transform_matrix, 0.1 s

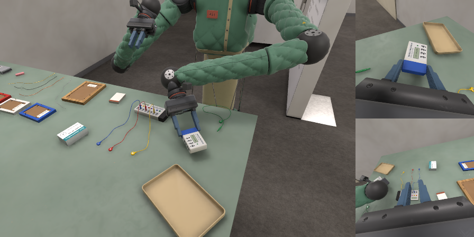R 701 -254 1062, 87 -1 -49, -1 -100 0, 20. L 909 32 853, 64 50 -58, 62 -79 0, 59. Camera 1445 188 1352, -73 -27 -62, -32 95 -3
right matrix: 0.488 -0.012 0.873 0.701 -0.004 -1.000 -0.011 -0.254 0.873 0.002 -0.488 1.062; gripper: 0.020
left matrix: 0.459 0.616 0.640 0.909 0.359 -0.788 0.501 0.032 0.813 0.000 -0.583 0.853; gripper: 0.059

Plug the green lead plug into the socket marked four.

right matrix: 0.488 -0.037 0.872 0.708 -0.018 -0.999 -0.033 -0.221 0.872 0.000 -0.489 1.045
left matrix: 0.483 0.560 0.673 0.912 0.325 -0.829 0.456 0.040 0.813 -0.001 -0.583 0.894; gripper: 0.045
